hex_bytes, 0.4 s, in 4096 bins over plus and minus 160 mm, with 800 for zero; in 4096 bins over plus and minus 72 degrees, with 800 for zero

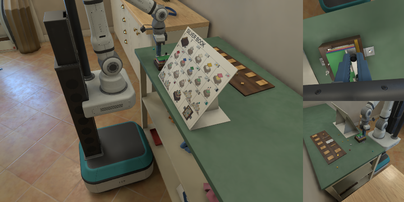R 38 581 1125, 0 100 0, -17 0 99, 11. Base. Camera 1506, 0 64 77, 100 1 0

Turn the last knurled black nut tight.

800800800803801B39FFF800800800
